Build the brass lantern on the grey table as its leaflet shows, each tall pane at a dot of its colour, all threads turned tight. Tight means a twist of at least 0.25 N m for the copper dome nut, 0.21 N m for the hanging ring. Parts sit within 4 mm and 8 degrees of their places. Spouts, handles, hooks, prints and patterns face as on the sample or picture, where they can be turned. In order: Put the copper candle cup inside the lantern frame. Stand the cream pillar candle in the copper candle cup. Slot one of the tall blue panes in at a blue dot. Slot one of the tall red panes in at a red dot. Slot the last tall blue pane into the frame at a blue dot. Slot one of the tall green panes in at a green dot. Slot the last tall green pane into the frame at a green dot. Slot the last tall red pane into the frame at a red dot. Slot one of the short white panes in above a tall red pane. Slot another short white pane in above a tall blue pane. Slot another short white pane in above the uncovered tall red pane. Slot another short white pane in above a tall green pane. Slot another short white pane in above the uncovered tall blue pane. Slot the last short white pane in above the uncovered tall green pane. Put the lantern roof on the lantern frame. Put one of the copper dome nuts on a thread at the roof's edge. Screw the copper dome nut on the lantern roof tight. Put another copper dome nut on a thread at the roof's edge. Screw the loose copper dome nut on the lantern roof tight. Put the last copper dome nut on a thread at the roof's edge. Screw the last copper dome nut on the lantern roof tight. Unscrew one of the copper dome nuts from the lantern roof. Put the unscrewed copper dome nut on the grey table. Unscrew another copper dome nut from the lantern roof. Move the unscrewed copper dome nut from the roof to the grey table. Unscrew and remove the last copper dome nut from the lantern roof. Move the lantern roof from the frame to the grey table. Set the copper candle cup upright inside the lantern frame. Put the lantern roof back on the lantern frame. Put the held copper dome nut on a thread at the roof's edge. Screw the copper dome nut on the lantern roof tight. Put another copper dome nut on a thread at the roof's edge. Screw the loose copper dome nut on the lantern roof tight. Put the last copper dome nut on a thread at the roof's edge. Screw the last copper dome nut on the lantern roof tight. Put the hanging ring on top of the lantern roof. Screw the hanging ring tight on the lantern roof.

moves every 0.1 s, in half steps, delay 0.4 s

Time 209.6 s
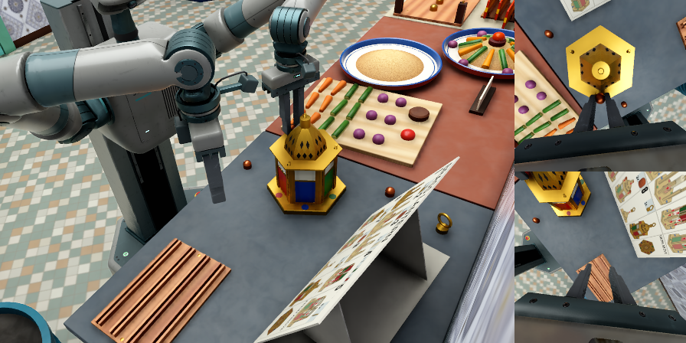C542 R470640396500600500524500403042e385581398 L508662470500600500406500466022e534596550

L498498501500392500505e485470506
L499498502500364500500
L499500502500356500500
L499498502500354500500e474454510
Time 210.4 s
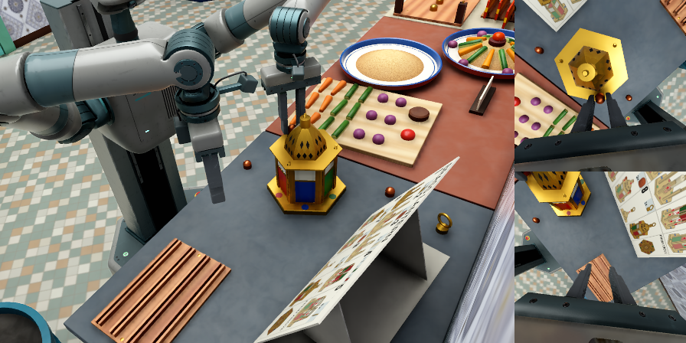C542 R469640396500600500524500403042e385581398 L508662470500600501408500461027e534595550

L499498502500606500500e523536493
L500498500498636501500
L500498500498646501500
L500498500499648502500e528550490
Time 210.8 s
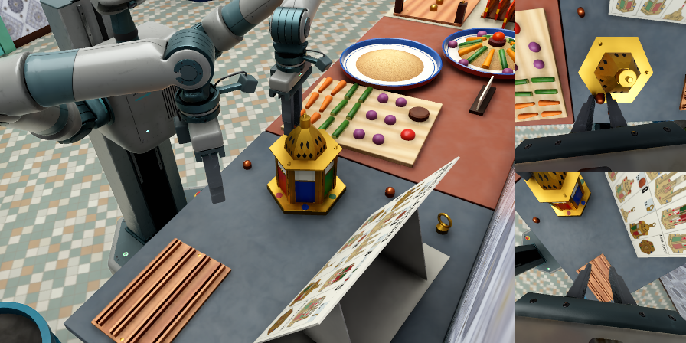C542 R469640396500600500524500403042e385581398 L508662469500600500456500410027e529588552

L500498500499648502504
L498498501499632502500
L498498501499554502500
L498498501499464502510e496494501
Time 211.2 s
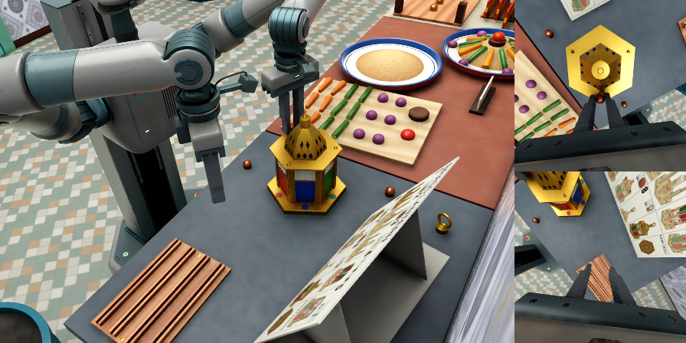C542 R470640396500600500524500403042e385581398 L508662470500600501406500466023e534596550

L498498501499394502505
L499498502500364500500
L499498502500356500500e477458507
L498498501500354500500
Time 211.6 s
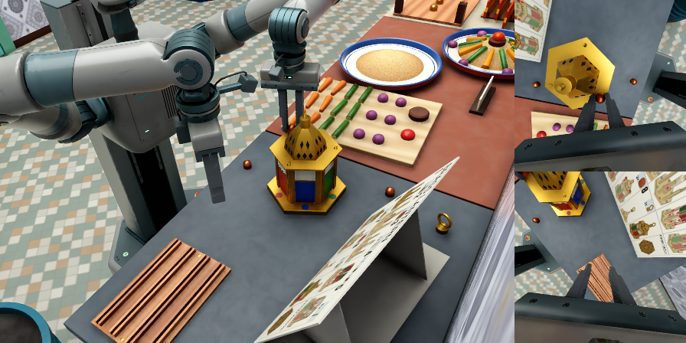C542 R470640396500600500524500403042e385581398 L508662470500600500403500524033e536600549

L498498501500354500500
L498498501500368500500e472458504
L499498502500442500500
L499498502500530500488
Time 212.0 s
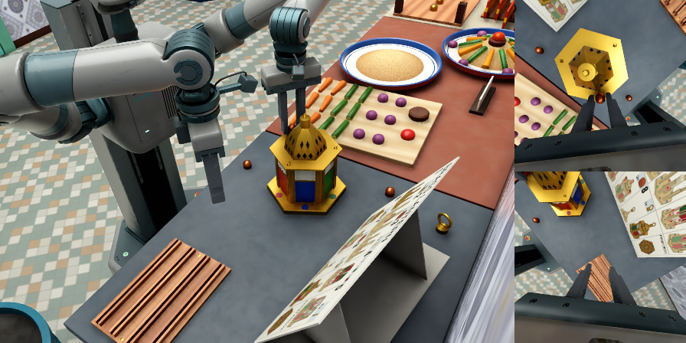C542 R469640396500600500524500403042e385581398 L508662470500600500408500461028e534595550

L499498502500598500500
L501500502500628500500e526544490
L500500500498636501500
L500500500498638501500
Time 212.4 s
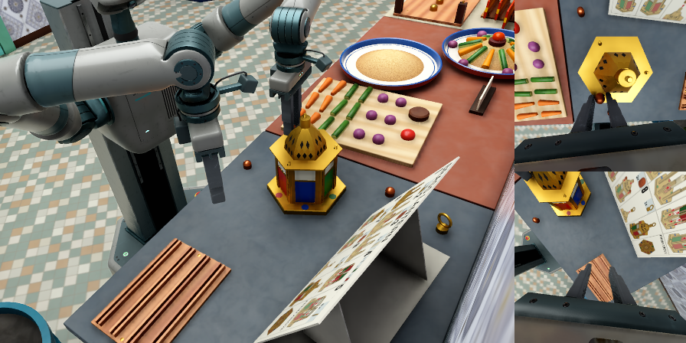C542 R469640396500600500524500403042e385581398 L508662469499600500456500410028e529588552

L500500500498638501500
L500500500498630501500e521542488
L500500500498594501500
L498498501498552501500
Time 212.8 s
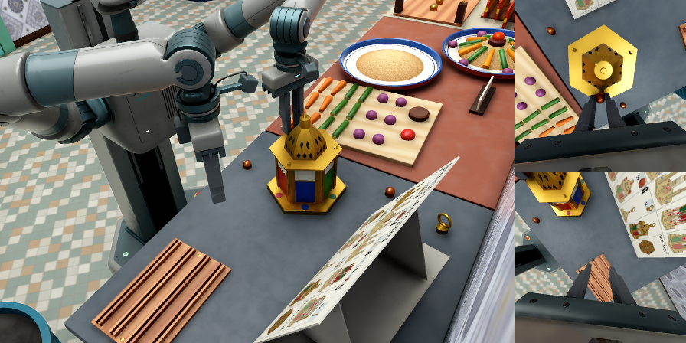C542 R470640396500600500524500403042e385581398 L508662470500600501413500451022e533594551

hold
hold
hold
hold
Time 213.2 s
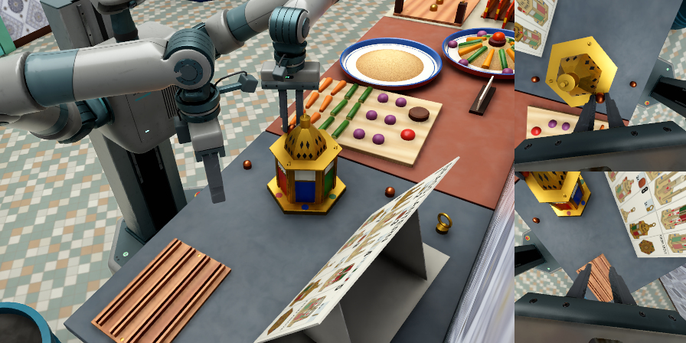C542 R470640396500600500524500403042e385581398 L508662470500600501402500521022e536600549

L498498501500458500510
L498498501500414500506
L498498501500378500500e483466507
L498498501500368500500
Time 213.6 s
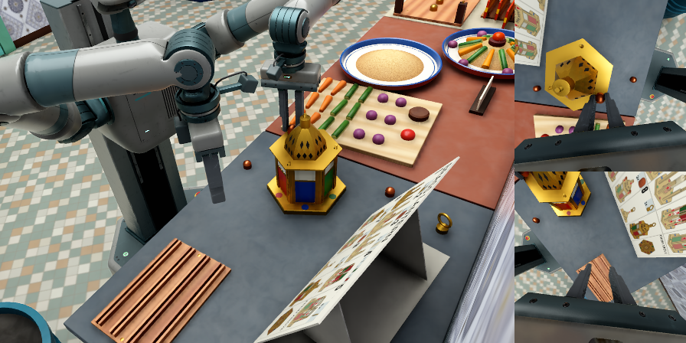C542 R470640396500600500524500403042e385581398 L508662470500600500404500529022e537601549

L499498502498364501500
L499498502500364500500e475458507
L501498502500364500500
L500498500500378500500
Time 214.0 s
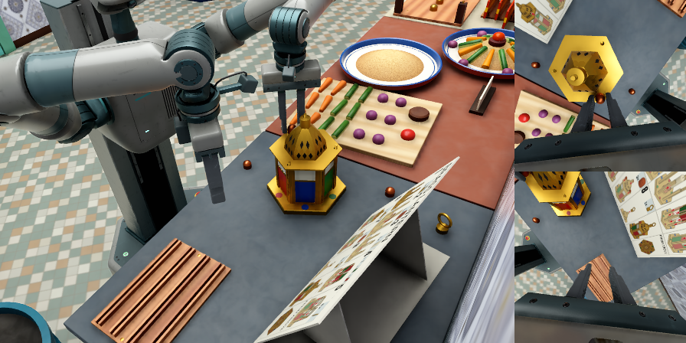C542 R469640396500600500524500403042e385581398 L508662470500600501401500483028e535598550

L500498500500450500500
L499498502500534500488
L499498502500600500500e521534492
L499500502498628501500
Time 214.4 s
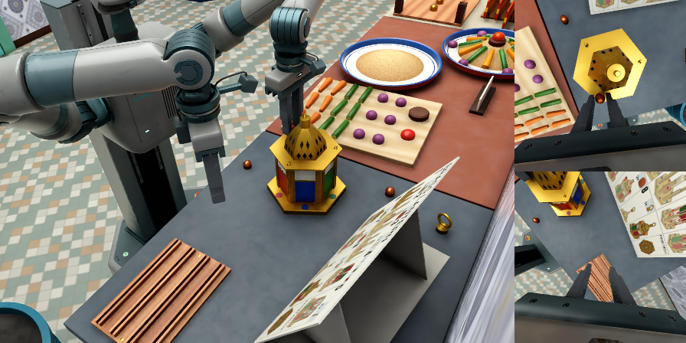C542 R469640396500600500524500403042e385581398 L508662470499600500441500419028e531591551

L498500501498634501500
L498500501498636501500
L498500501498636501500e524546489
L498500501498630501500
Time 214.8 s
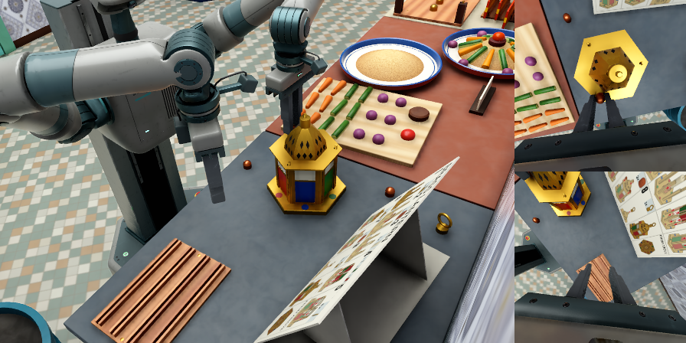C542 R470640396500600500524500403042e385581398 L508662470500600501430500429022e531591551

L498500501498594501500
hold
hold
L498500501500504500500
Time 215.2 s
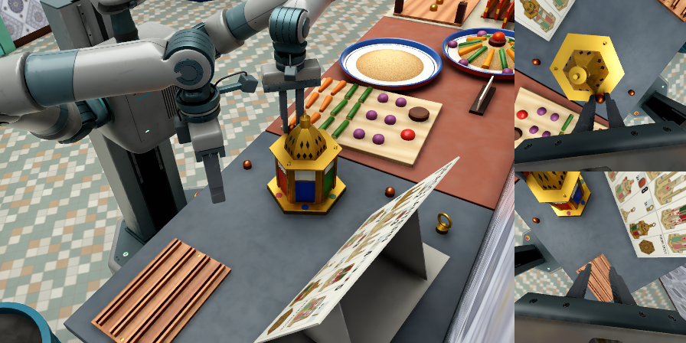C542 R470640396500600500524500403042e385581398 L508662470500600501400500498022e535598550

hold
hold
L498500501500458500510
L498500501500414500505e489476505
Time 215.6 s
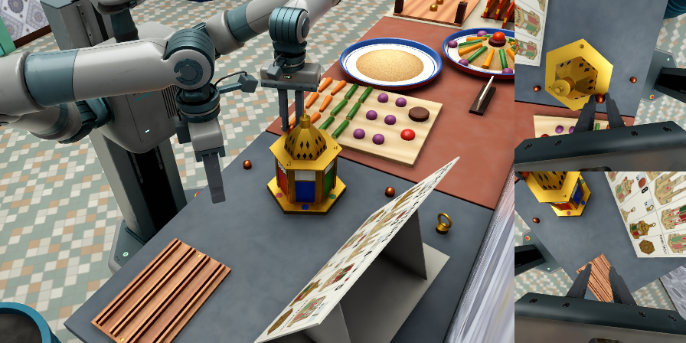C542 R470640396500600500524500403042e385581398 L508662470500600500404500529022e537601549

L499498502500378500500
L499496502500366500500
L499496502500364500500e477458508
L501498502500364500500
L501498502500364500500
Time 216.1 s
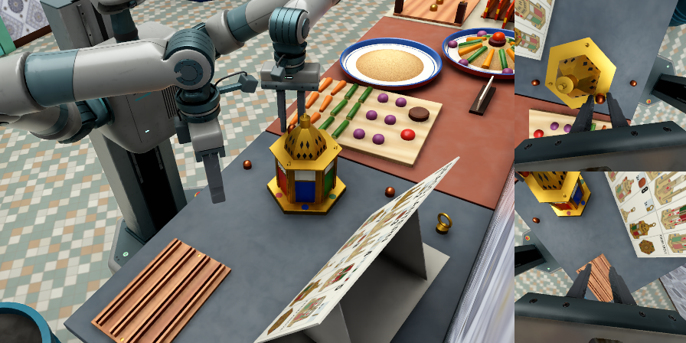C542 R470640396500600500524500403042e385581398 L508662469500600500401500511027e536600549

L499498502500378500500
L498498501500450500500e490484501
L498498501499534498488
L501498502499600498500
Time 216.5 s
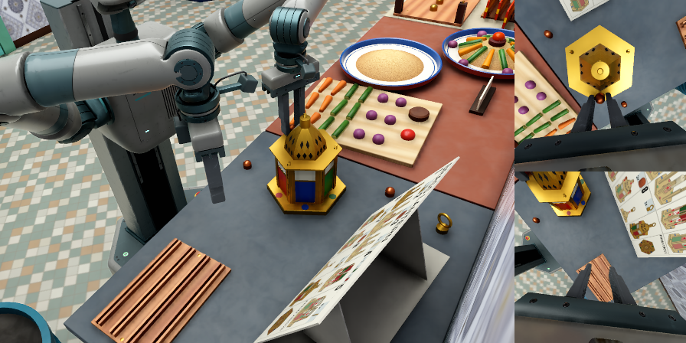C542 R469640396500600500524500403042e385581398 L508662470499600500421500439027e533593551

L500498500498628501500
L500498500500636500500e526546490
L498498501498636501500
L498498501498638501500
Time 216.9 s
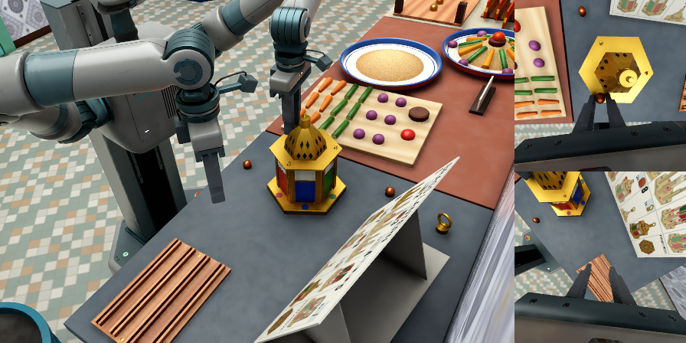C542 R469640396500600500524500403042e385581398 L508662470499600500450500413023e530589551

L498498501498630501500
L498498501498594501500
hold
hold
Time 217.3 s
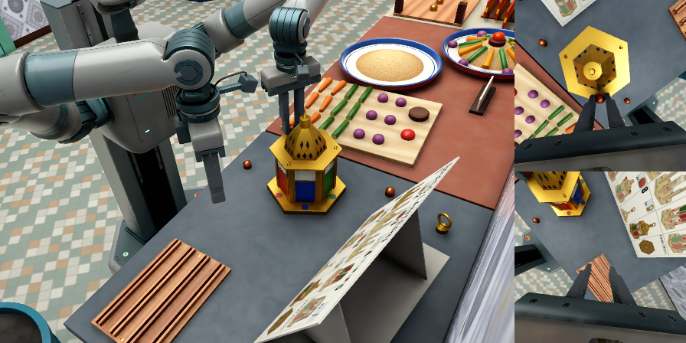C542 R470640396500600500524500403042e385581398 L508662470500600501405500469023e534596550

L498498501500504500500
Le498498499
hold
hold
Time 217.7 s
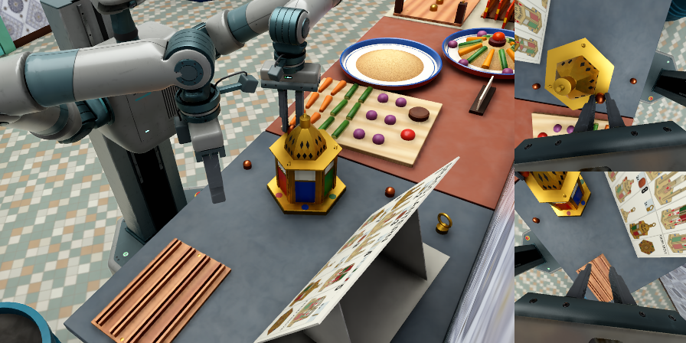C542 R470640396500600500524500403042e385581398 L508662470500600500404500528023e537602549

hold
L498498501500458500510
L498498501500414500505
L499498502500378500500e484464509
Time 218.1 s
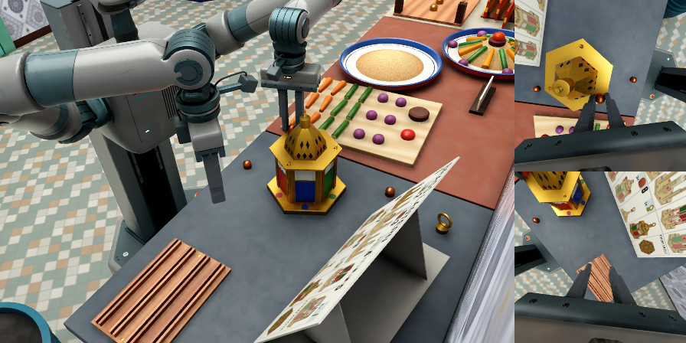C542 R470640396500600500524500403042e385581398 L508662470500600500404500529023e537601549

L499498502500366500500
L499498502500364500500
L499498502500364500500
L501498502500364500500e473456508
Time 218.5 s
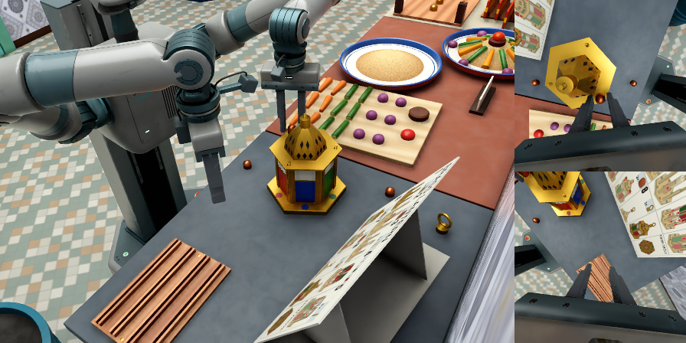C542 R470640396500600500524500403042e385581398 L508662469500600501400500502028e535598549

L501498502500378500500
L501498502499450498500
L498496501499534498488
L498498501500600500500
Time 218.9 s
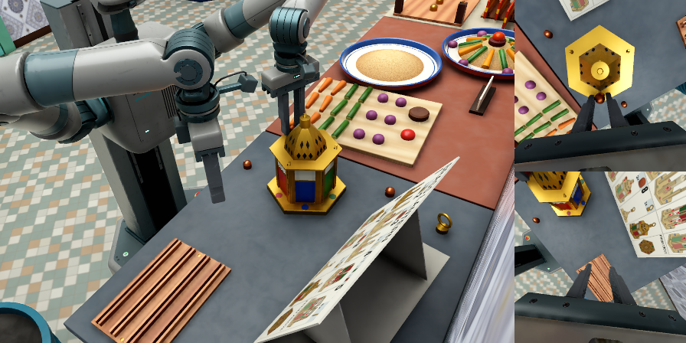C542 R469640396500600500524500403042e385581398 L508662470499600500421500439028e533593551

L498498501500628500500e528546490
L499498502500636500500
L499498502498636501500
L499498502498636501500e522544490
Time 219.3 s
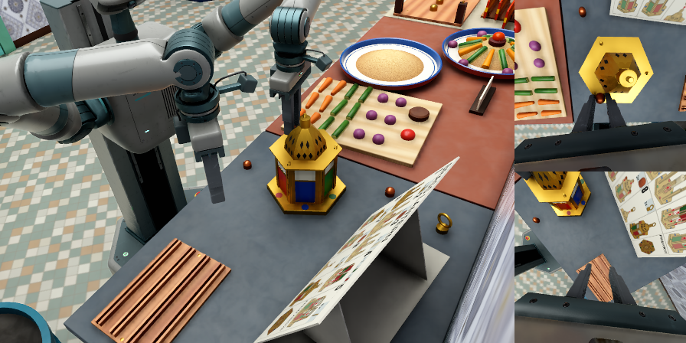C542 R469640396500600500524500403042e385581398 L508662470500600500450500413023e530589551

L499498502500632500500
L499498502500598500500
hold
hold
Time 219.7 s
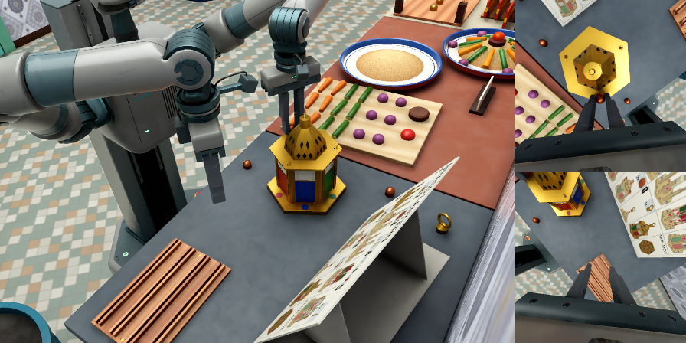C542 R470640396500600500524500403042e385581398 L508662470500600500405500469023e534596550

hold
hold
hold
L498498501500458500510
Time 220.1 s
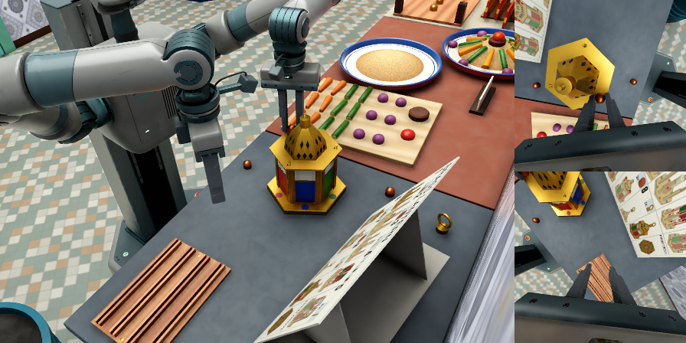C542 R469640396500600500524500403042e385581398 L508662470500600500403500526023e537601549

L498498501500412500505e488476503
L498498501500374500500
L499498502500368500500
L499498502500404500500e485470504
L501498502500446500500
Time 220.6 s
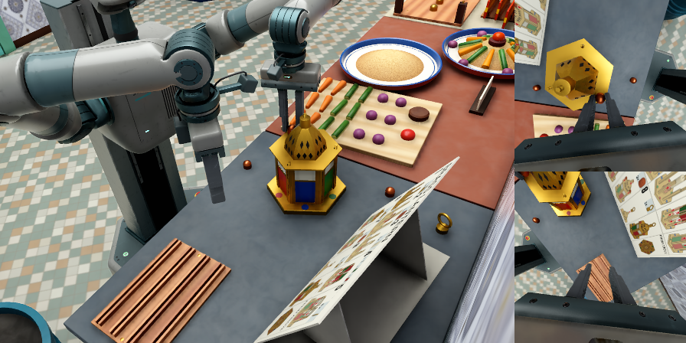C542 R470640396500600500524500403042e385581398 L508662470500600500402500518032e536600549

L501498502
hold
hold
L499498502500500500485
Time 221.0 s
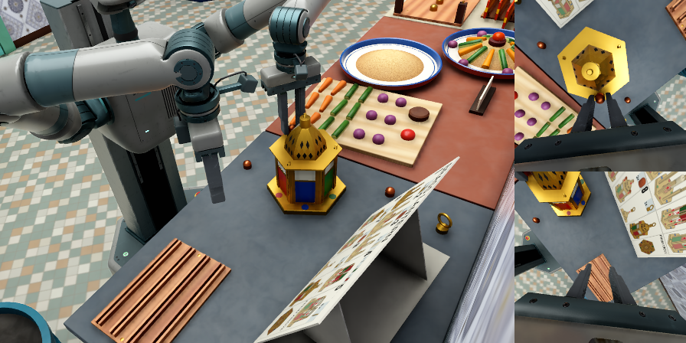C542 R469640396500600500524500403042e385581398 L508662470500600500410500457028e534595550

hold
hold
L499498502
L499498502500506500500
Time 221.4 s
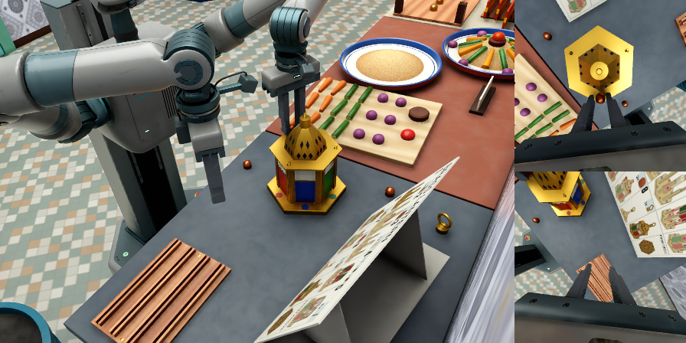C542 R470640396500600500524500403042e385581398 L508662470500600500414500450028e533594551

L499498502500532500500
L499498502500564500500
L499498502500592500500
L499498502498598501500
L499498502498574501500
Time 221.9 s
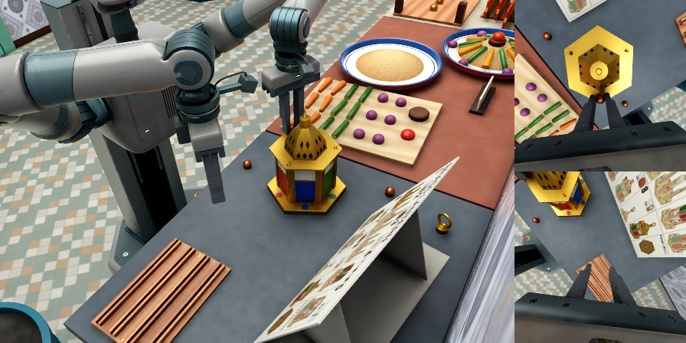C542 R469640396500600500524500403042e385581398 L508662470500600500413500450022e533594551

hold
hold
hold
hold
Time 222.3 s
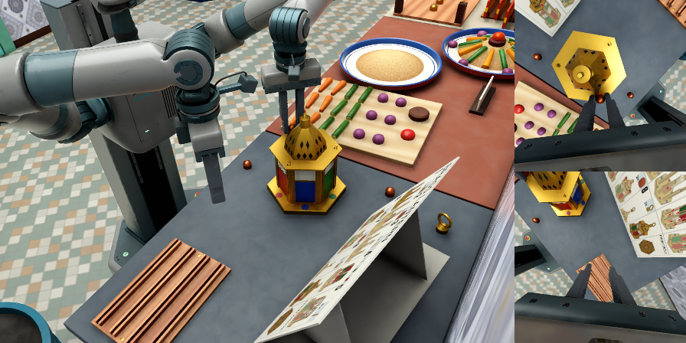C542 R469640396500600500524500403042e385581398 L508662470500600501401500487023e535598550

L498498501500506500510
L498498501500504500507
hold
hold
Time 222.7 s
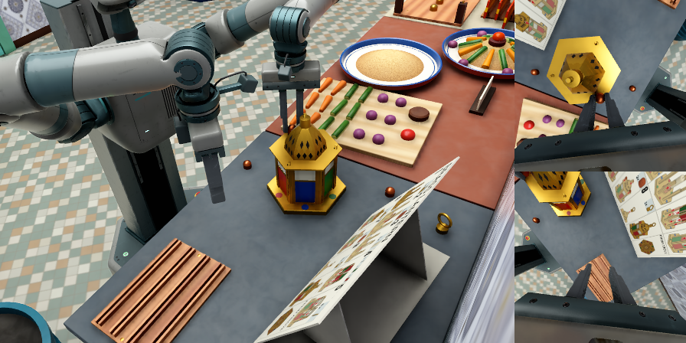C542 R469640396500600500524500403042e385581398 L508662470500600500400500503022e536600550

L499496502e495494497
L499480502
L499458502
L491434505
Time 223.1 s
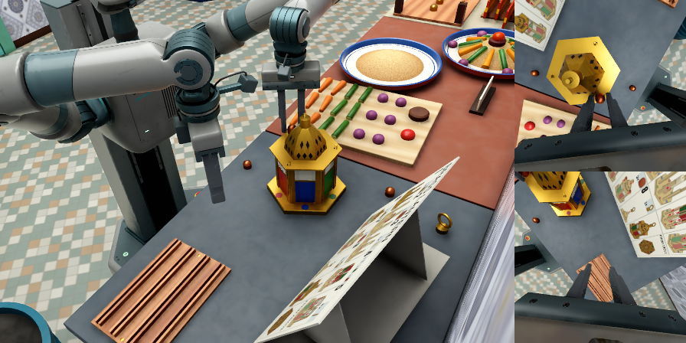C542 R469640396500600500524500403042e385581398 L508662470499600500400499505029e536600549

L481424507500498500512
L474440510500486500500
L470468511502470499500
L468496511502458499500
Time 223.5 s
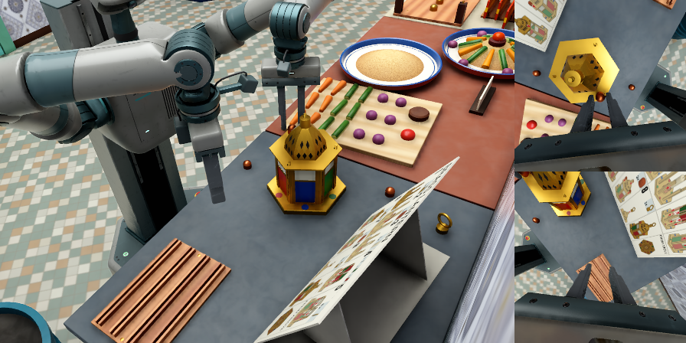C542 R470640396500600500524500403042e385581398 L508658470499600500400499505029e535598550

L464514512500454500500
L460526513500454500500
L456536514500452500500e490486501
L454544515500452500500e491486498
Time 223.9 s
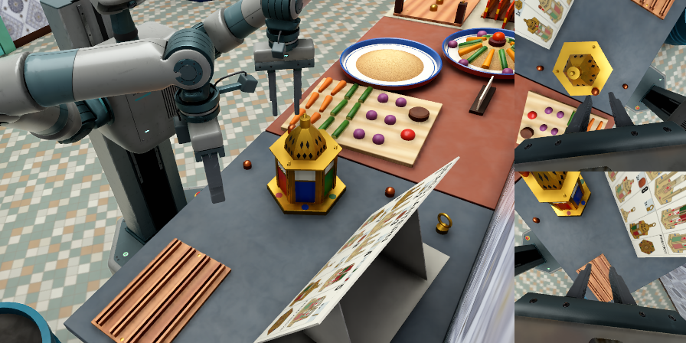C542 R469640396500600500524500403042e385581398 L504650471500600500400500495041e532593550

L452548515500452500500e491486496
L450548516500452500500
L450548516500452500500
L452548515500452500500
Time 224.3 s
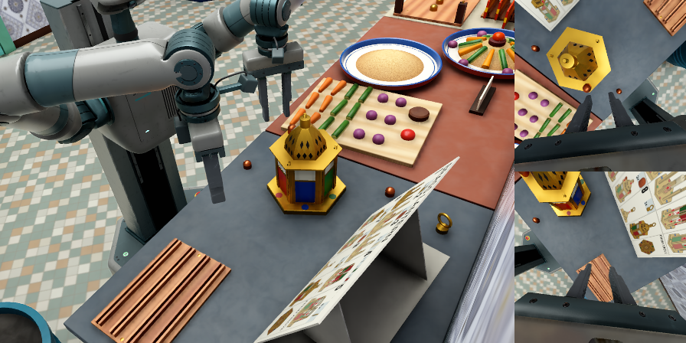C542 R470640396500600500524500403042e385581398 L498654473500600500405500469041e531590551

L452548515500452500500
L456550514500452500500
L458550514498452501500
L462550513498452501500
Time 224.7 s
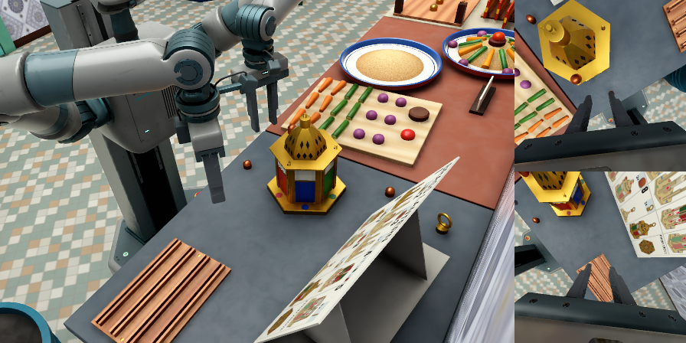C542 R469640396500600500524500403042e385581398 L490663475500600500417500444041e529587550

L466552512499454502500
L468564511501466502500e489500470
L470576511500478500500
L477574508500490500500
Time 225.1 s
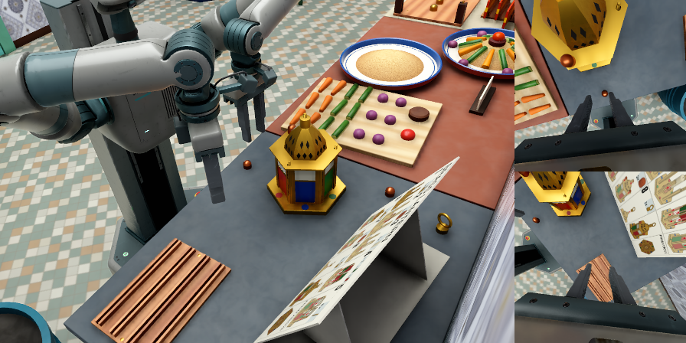C542 R469640396500600500524500403042e385581398 L482672477500600500438500421041e526584547

L485564506
L493540504
hold
hold
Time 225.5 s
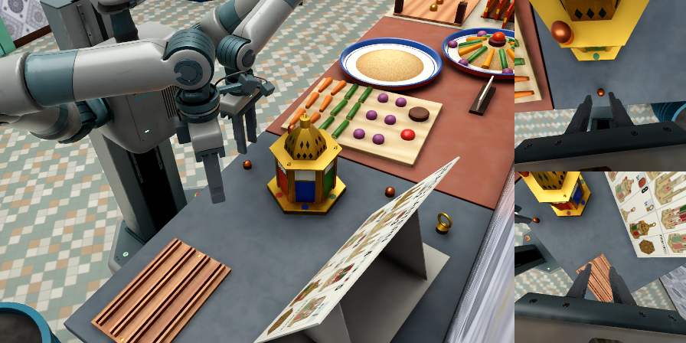C542 R469640396500600500524500403042e385581398 L477682478500600500451500413041e524584543

hold
hold
hold
L501516502
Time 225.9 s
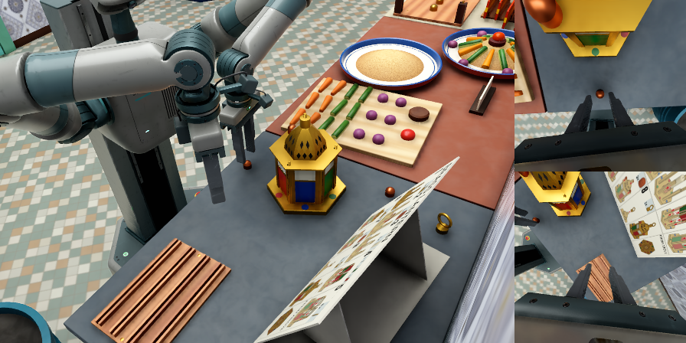C542 R470640396500600500524500403042e385581398 L476689479499600500452500412041e525587539

L501532502
L501546502
L501546502
L499532502
L499516502499500498500
hold
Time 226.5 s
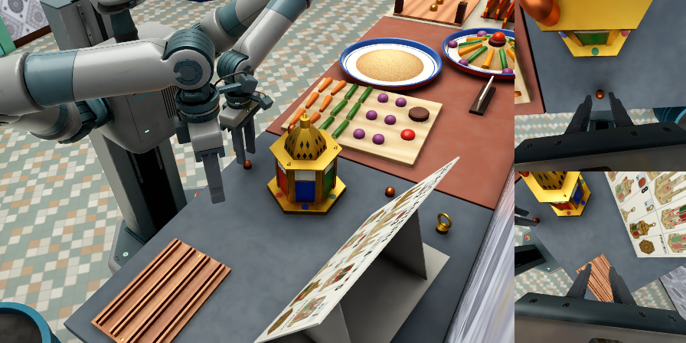C542 R469640396500600500524500403042e385581398 L476691479499600500452500412041e526588538

hold
hold
L501500502500500500460
hold
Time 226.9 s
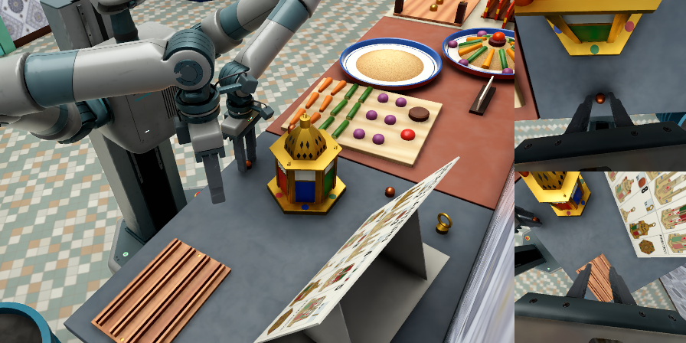C542 R470640396500600500524500403042e385581398 L476697479500600500452500412041e526591535

hold
hold
hold
hold
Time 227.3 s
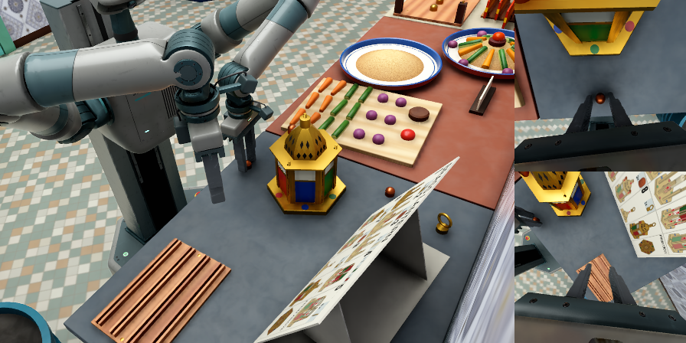C542 R469640396500600500524500403042e385581398 L476697479500600500452500412023e526591535

L499482502
L498458501
L500420500
L502392499
L504370499e482450553
L506364498e477450552
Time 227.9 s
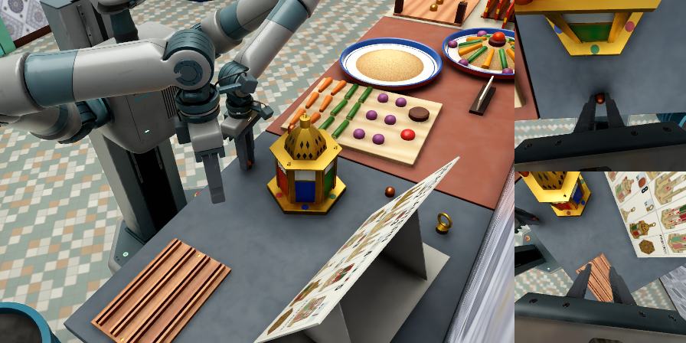C542 R470640396500600500524500403042e385581398 L476695479500600500452500412022e526590536

L510360497
L513362496
L519362493
L526364489500496500500
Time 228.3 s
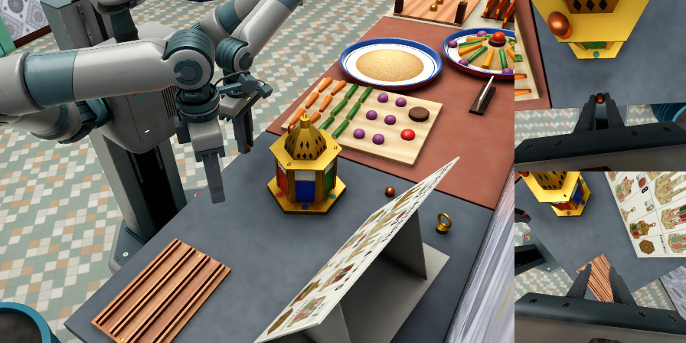C542 R469640396500600500524500403042e385581398 L477676478500600500452500412022e523582545

L533374484500484500500
L543386482500470500500
L550404478500460500500
L557424474502454499500e475476499
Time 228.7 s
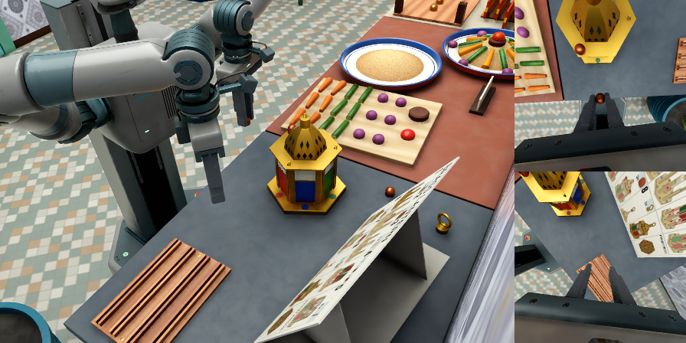C542 R469640396500600500524500403042e385581398 L479656477500600500452500412022e520577550

L564448469502452499500
L572468467499452498500
L576486466499452498500
L581498465499452498500
